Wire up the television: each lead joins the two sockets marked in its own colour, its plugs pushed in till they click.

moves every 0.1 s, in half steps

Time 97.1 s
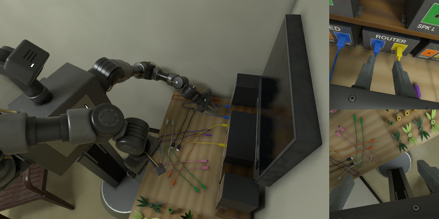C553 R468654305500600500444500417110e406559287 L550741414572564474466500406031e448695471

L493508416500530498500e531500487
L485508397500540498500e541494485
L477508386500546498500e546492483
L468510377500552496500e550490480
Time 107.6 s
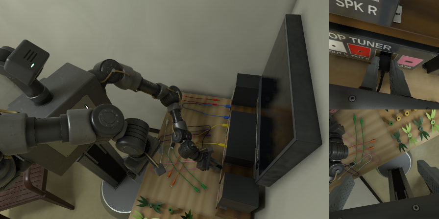C553 R468654304500600500444500417110e406559286 L542756334573564477470500405019e484702420

R500500500
hold
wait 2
L496498500
hold
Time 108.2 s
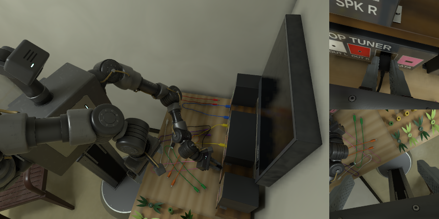C553 R469654304500600500444500417110e406559287 L542756334573564477470500405019e484701420

hold
L496498498
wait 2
L496498498500500500510
L496498498500500500509
hold
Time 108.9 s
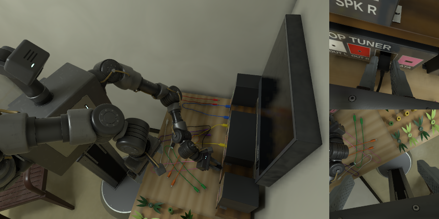C553 R469654304500600500444500417110e406559287 L542756334573564477470500404023e484701419

hold
R498500500 L496496502
L481484506
L461468510500502500500
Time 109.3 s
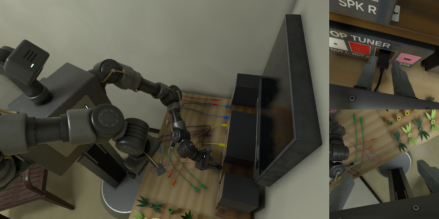C553 R468654304500600500444500417110e406559287 L539754335573564477470500405028e484701420

L447462510500514500500
L442466506500526500500
L448480500500534500500
L457492493500538500500
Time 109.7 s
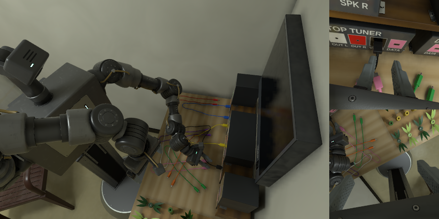C553 R468654304500600500444500417110e406559287 L528749335568564465454500411028e485698429

L464500488500542500500
L464502488500542500500e500484538
L464500488500542500500e504480536
L463500490500542500500e507476531
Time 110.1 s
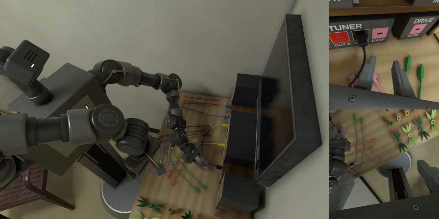C553 R468654304500600500444500417110e406559287 L522749333556564447431500427028e485695437

L463500490500542502500
L461502492500542502500
L461500492500542500500
L461500492500544500500
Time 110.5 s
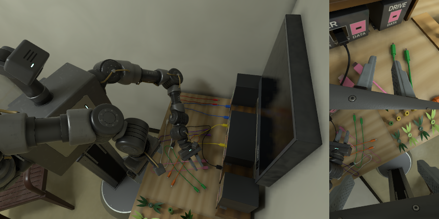C553 R468654304500600500444500417110e406559287 L514749332539564434414500450028e487689441

L461500492500544500500
L461500492500542500500
L461500492500542500500
L459500494500542502500
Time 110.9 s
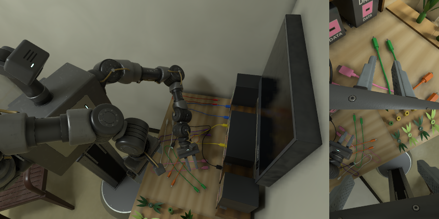C553 R468654304500600500444500417110e406559287 L506749330519564426403501476028e490685443

L461500494500542502500
L459500494500542500500
L461500494500542500500
L459500496500542500500
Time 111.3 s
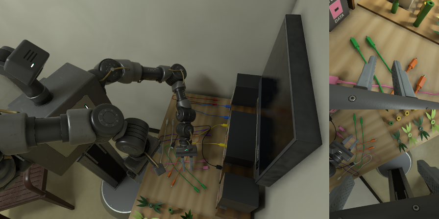C553 R468654304500600500444500417110e406559287 L500749329500564423400500501028e493682441

L461500496500542500500
L459500496500542500500
L459500496500542502500
L460500498500542500500
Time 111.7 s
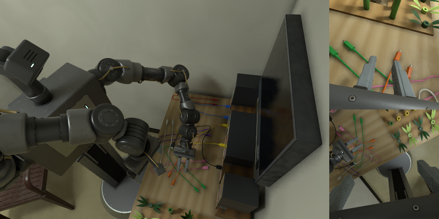C553 R468654304500600500444500417110e406559287 L492749329478564426404500528028e496680437

L460506498500542500500
L461514496500540500500
L469532493502530500500
L479542490500516500500
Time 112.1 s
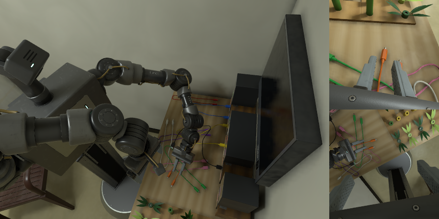C553 R468654304500600500444500417110e406559287 L484753328459564435415500553028e499680429

L489534493
L496516496
hold
hold
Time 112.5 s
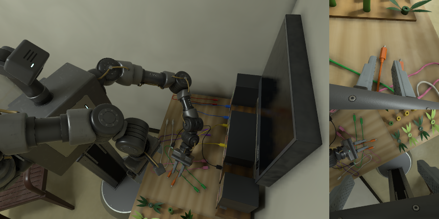C553 R468654304500600500444500417110e406559287 L483756327459564435416500554028e498683426

hold
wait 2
L502500502
hold
hold
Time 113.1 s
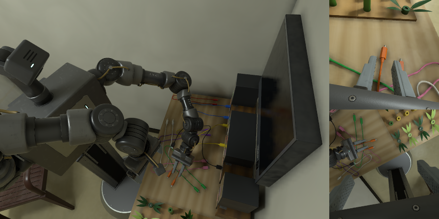C553 R468654304500600500444500417110e406559287 L484756327459564435416500554028e498682426

hold
hold
L500500498e494510499
Le484524500
Le476534503
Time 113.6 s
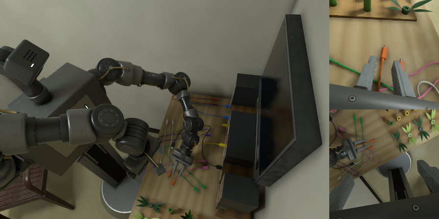C553 R468654304500600500444500417110e406559287 L484757327459564435416500554028e497684426

Le474536503
Le474536499
Le472538497
Le473534495
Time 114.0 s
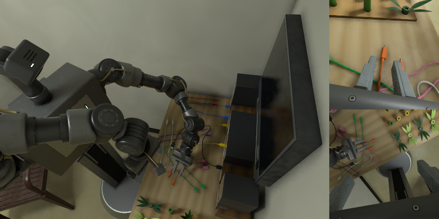C553 R468654304500600500444500417110e406559287 L484756327459564435416500554028e492691427

hold
hold
hold
L493514489500502500496
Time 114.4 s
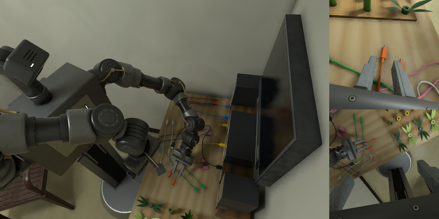C553 R468654304500600500444500417110e406559287 L484757327459564435416500554028e490694427

L483528476
L478536466
L478534466
L481530470
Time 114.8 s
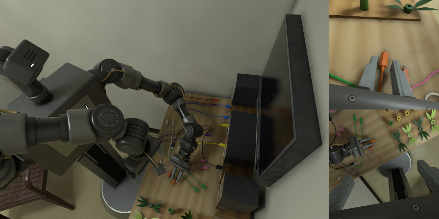C553 R468654304500600500444500417110e406559287 L480763321458564435416500555024e488697421

L483526476
L488516483
hold
hold
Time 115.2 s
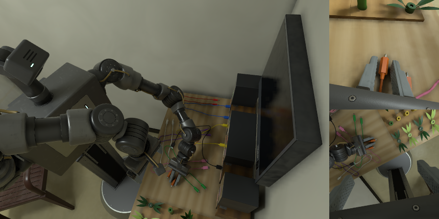C553 R468654304500600500444500417110e406559287 L478766318458564435416500555024e487700417

hold
L500500502502500500476
hold
hold
hold
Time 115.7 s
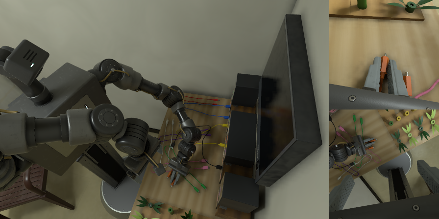C553 R468654304500600500444500417110e406559287 L478766318458564436416500555013e487699417

hold
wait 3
L500470500
L502442502500498500500
L515422508498488500500
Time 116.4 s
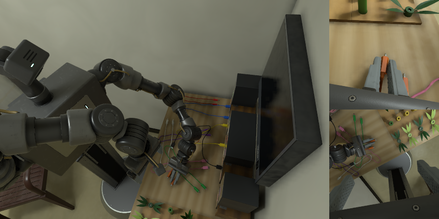C553 R468654304500600500444500417110e406559287 L478761318459565436416500554013e488698419

L526426521500478500500e500484558
L540448534500468500500
L547478541500462500500
L553496544498458500500
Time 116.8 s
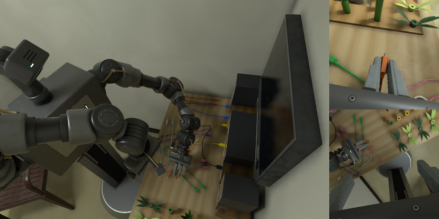C553 R468654304500600500444500417110e406559287 L484751323469565430409500540013e487695431

L555500546498456500500
L556502548500456500500
L558502548500456500500
L555502546500456500500
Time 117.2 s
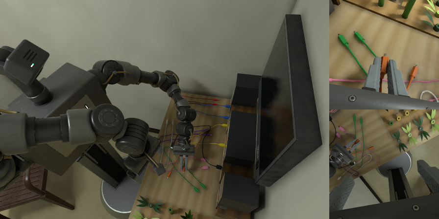C553 R468654304500600500444500417110e406559287 L494751332490564424401500512013e481694444

L556502548500456500500
L556500550500456498500
L556500550500456498500
L554500550500456500500
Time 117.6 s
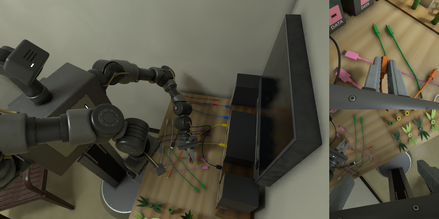C553 R468654304500600500444500417110e406559287 L507751343516564425402500479013e475693453

L554502550500456500500
L556500550500456500500
L554502550500456498500
L554500552500458498500
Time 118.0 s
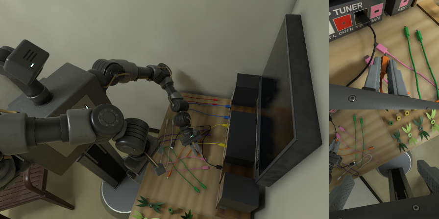C553 R468654304500600500444500417110e406559287 L518751353537564433413500452013e471693458

L554502552500458500500
L554500554500456500500e477512509
L552500555500456500500
L550502555502456500500
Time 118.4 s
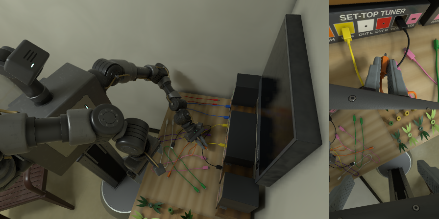C553 R468654304500600500444500417110e406559287 L527751362552564444427499431013e467694460

L552500555502456500500
L552500555502456500500
L552502555500456500500
L560508548500458498500
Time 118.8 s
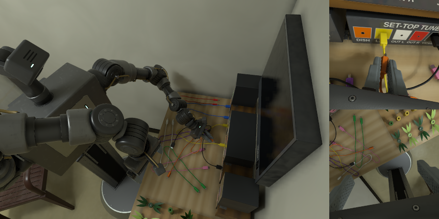C553 R468654304500600500444500417110e406559287 L538752374568565464454500411013e465697459

L566514537500464498500
L564522517500478500500
L554524500500490500500
L534518494
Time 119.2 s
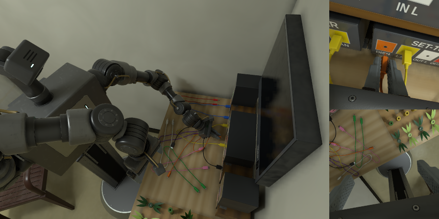C553 R468654304500600500444500417110e406559287 L550755378573564476470500405013e466701453

hold
L500500498
hold
hold
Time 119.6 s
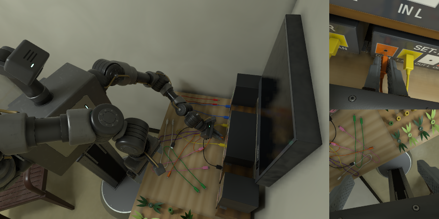C553 R468654304500600500444500417110e406559287 L552756378573564477470500405013e467701451

hold
L508500497
L514500496
L517500494
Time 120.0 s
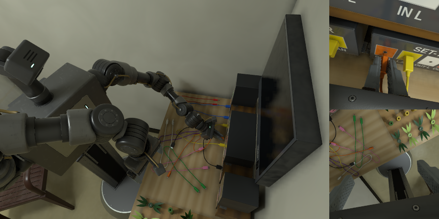C553 R468654304500600500444500417110e406559287 L553756377573564477470500405013e468702450

L515498494
L513498494
hold
hold
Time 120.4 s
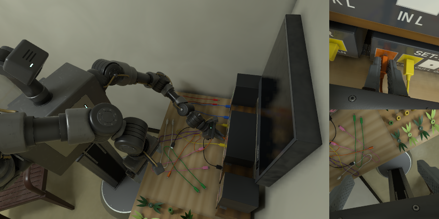C553 R468654305500600500444500417110e406559287 L555756377573565477470500405013e468702449

hold
hold
L515500492
L523500489
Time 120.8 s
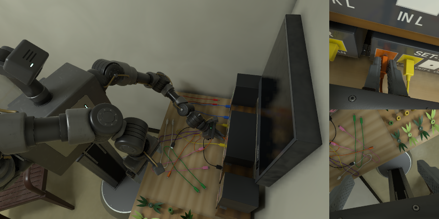C553 R468654305500600500444500417110e406559287 L555756377573565477470500405013e469702449

L527500489
L529500489500500498500
L529500489
hold
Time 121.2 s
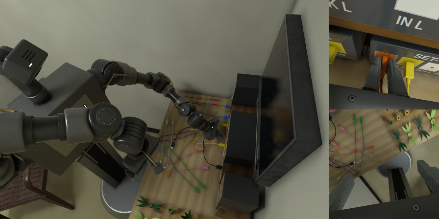C553 R467654305500600500444500417110e406559287 L556756377572565478470501405013e470702448

L515500494
L506500495
L502500498e490504503
L498500498
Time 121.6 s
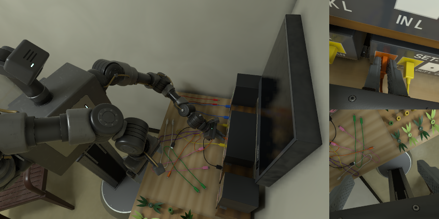C553 R468654304500600500444500417110e406559287 L556756377573565478470501404013e469702448

L498500498
L498500498
R500500500
hold
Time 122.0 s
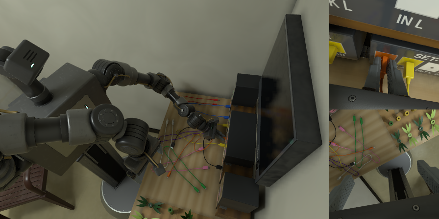C553 R468654304500600500444500417110e406559287 L556756377573564478470501404013e468702448

hold
L498500500500500500510
L496500500500500500509
hold
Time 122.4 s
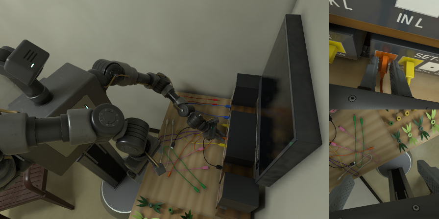C553 R469654304500600500444500417110e406559287 L555757377573564478470500404022e468702448

L500498500
L490488503
L471472509
L446454520500500504500
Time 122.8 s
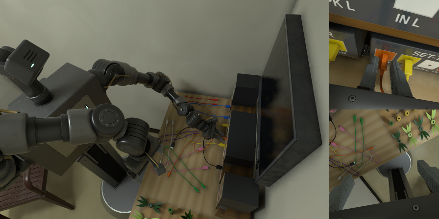C553 R469654304500600500444500417110e406559287 L553754377573564477470500405022e467701451

L427440532501496510500
L422436537502494518500
L426442536502494522500e520438552
R500500498 L434448537503494524500e548422537
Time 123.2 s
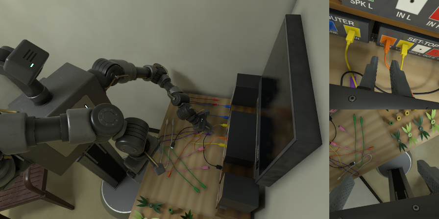C553 R468654305500600500444500417110e406559287 L539743384567571480473498404022e466693462

L446458538505492528500e572420514
L458466539505490530500e580426491
L470474541506488534500e580428479
L485484544508486537500e574432476
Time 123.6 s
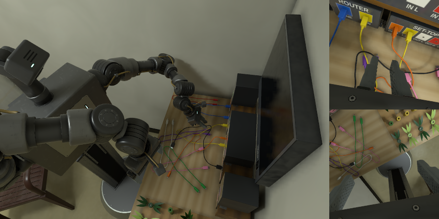C553 R468654304500600500444500417110e406559287 L530736390555582485479496402022e480678463

L497492543509484541500e565436473
L506500538509484543500e555442474
L508506533507484546500e548446475
L507520531507486544500e537460474
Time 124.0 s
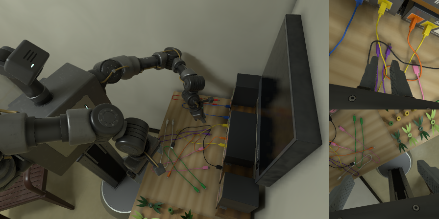C553 R468654304500600500444500417110e406559287 L530735398531595493489497401022e491667459

L503538532507486542500e531474472
L499566530506486540500e527490469
L499582528506488536500e524500463
L500582518505492524500e519504468
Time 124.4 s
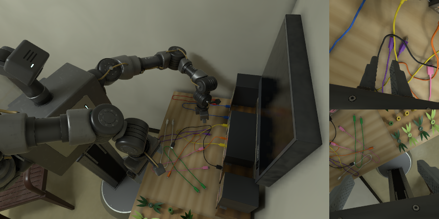C553 R468654304500600500444500417110e406559287 L530747404505600499499499400022e496664453

L501566508e512502479
L498538502500498502500e505502491
hold
L498500500500500500500
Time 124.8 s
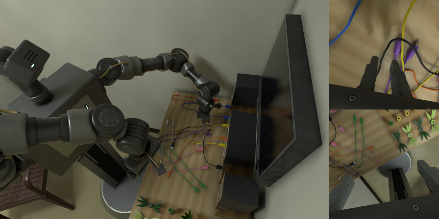C553 R469654304500600500444500417110e406559287 L530756405500600500501500400022e498664450

hold
hold
Le504490500
L500500500e508480499
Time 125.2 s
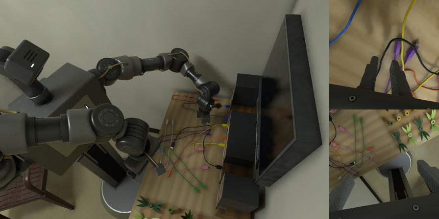C553 R469654304500600500444500417110e406559287 L530756405500600500501500400022e498664450

Le514468496
Le515466494
Le515462494
Le513464494
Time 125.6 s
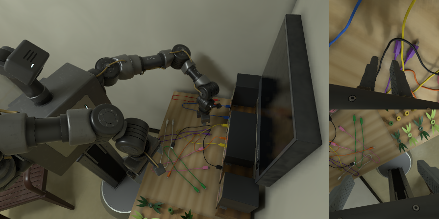C553 R468654304500600500444500417110e406559287 L530755405500600500501500400022e501657449

Le513464493
Le513466491
Le515468486
Le514470484
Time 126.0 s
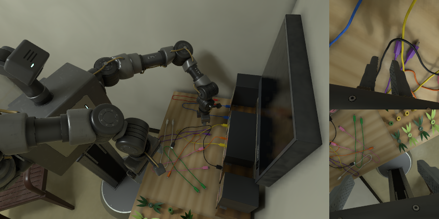C553 R468654304500600500444500417110e406559287 L530756405500600500501500400022e503651447

Le513468487
Le514468482
Le514466480
Le514466478
